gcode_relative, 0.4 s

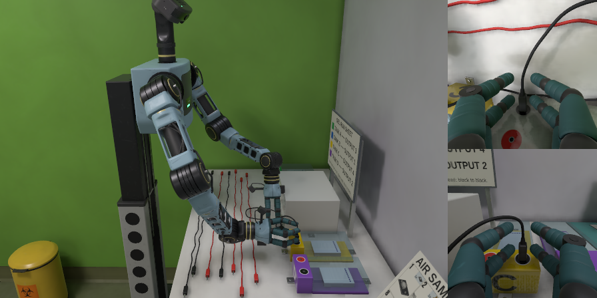R 490 -250 101, 100 1 -3, 1 -100 2, 22, tips 19 -19 131, 19 19 131, -19 19 131, -19 -19 131. L 433 -72 50, 3 -29 -96, 2 96 -29, 21, tips 19 19 131, 19 -19 131, -19 -19 131, -19 19 131. Base. Camera 323 -1250 763, -6 94 -34, 100 5 -2

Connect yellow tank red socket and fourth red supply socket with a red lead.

T1 G91 G1 X-35.2 Y-3.6 Z5.7 A-1.3 B1.9 C1.5 S20.2
T1 M100 (middle) 0.0 -0.5 -1.0
T2 G91 G1 X-9.7 Y8.1 Z35.3 A0.0 B0.0 C1.0 S20.7
